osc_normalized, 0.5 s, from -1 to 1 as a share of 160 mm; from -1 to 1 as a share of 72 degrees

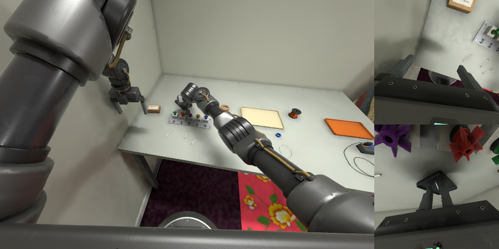R 781 30 32, 58 15 -80, -25 97 0, 20. L 573 269 154, 0 0 -100, 0 -100 0, 110. Camera 128 2 583, 65 2 -76, 2 -100 0

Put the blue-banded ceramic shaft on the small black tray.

[-0.149, -0.036, 0.460, 0.000, 0.000, 0.000, 0.64, 0.000, 0.000, 0.000, 0.000, 0.000, 0.000, -1.00]
